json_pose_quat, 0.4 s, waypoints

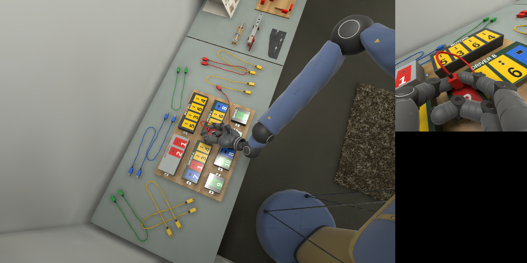R 782 178 902, 82 20 -54, 3 -95 -31, 0, tips 0 -25 170, 15 4 170, -15 -25 120. Base. Camera 486 414 2005, 28 -16 -95, -62 -79 -5
{"arm": {"position": [0.782, 0.178, 0.902], "rotation": [0.147, -0.874, 0.062, -0.459], "gripper": 0.000, "thumb": [0.000, -0.025, 0.170], "index": [0.015, 0.004, 0.170], "middle": [-0.015, -0.025, 0.120]}, "base": [0.000, 0.000, 0.000]}

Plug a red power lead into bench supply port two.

{"arm": {"position": [0.782, 0.179, 0.925], "rotation": [0.147, -0.873, 0.063, -0.460], "thumb": [0.000, -0.012, 0.162], "index": [0.015, -0.013, 0.160], "middle": [-0.015, -0.025, 0.118]}}
